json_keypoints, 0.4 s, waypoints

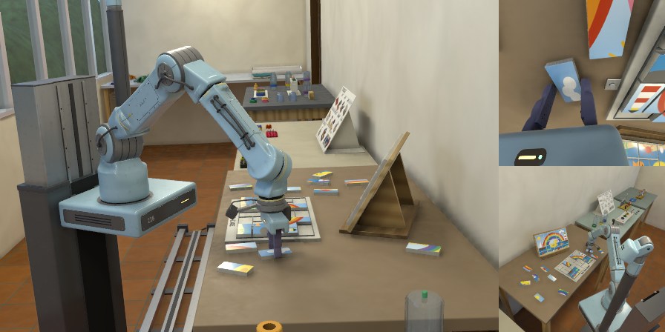R 623 -171 20, 0 0 -100, -62 79 0, 41. Base. Camera 1148 -1311 532, -44 86 -25, 90 44 -4
{"arm": {"points": [623.1, -171.6, 140.2, 642.2, -195.2, 20.1, 604.6, -147.2, 20.2]}, "base": [0.0, 0.0, 0.000]}

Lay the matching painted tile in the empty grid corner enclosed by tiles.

{"arm": {"points": [623.1, -171.6, 139.2, 637.9, -189.7, 19.1, 608.9, -152.7, 19.2]}}
